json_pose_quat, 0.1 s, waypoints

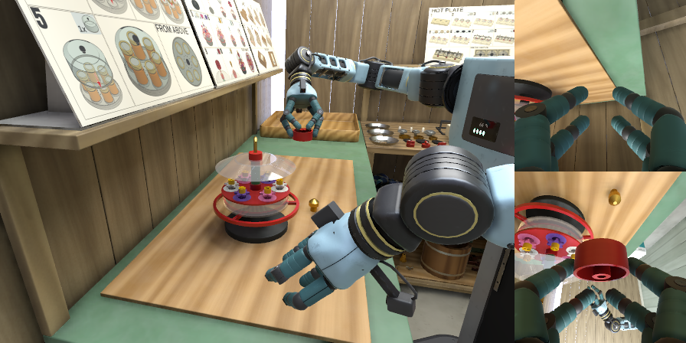R 421 -303 228, 17 65 -74, -96 26 1, 48, tips 18 -31 131, 19 33 131, -19 14 127, -19 -14 127. L 609 150 146, 43 -52 -74, 77 64 0, 24, tips 18 20 131, 19 -20 131, -19 -20 131, -19 21 131. Base. Camera 731 470 427, -22 -91 -36, -97 23 -1
{"right": {"position": [0.421, -0.303, 0.228], "rotation": [0.282, -0.565, 0.743, 0.220], "gripper": 0.048, "thumb": [0.018, -0.031, 0.131], "index": [0.019, 0.033, 0.131], "middle": [-0.019, 0.014, 0.127], "ring": [-0.019, -0.014, 0.127]}, "left": {"position": [0.609, 0.150, 0.146], "rotation": [0.327, 0.396, 0.844, -0.154], "gripper": 0.024, "thumb": [0.018, 0.020, 0.131], "index": [0.019, -0.020, 0.131], "middle": [-0.019, -0.020, 0.131], "ring": [-0.019, 0.021, 0.131]}, "base": [0.000, 0.000, 0.000]}

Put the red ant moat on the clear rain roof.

{"right": {"position": [0.513, -0.246, 0.278], "rotation": [0.285, -0.563, 0.745, 0.216], "gripper": 0.033, "thumb": [0.018, -0.018, 0.128], "index": [0.019, 0.013, 0.127], "middle": [-0.019, 0.013, 0.127], "ring": [-0.019, -0.013, 0.127]}, "left": {"position": [0.609, 0.151, 0.146]}}
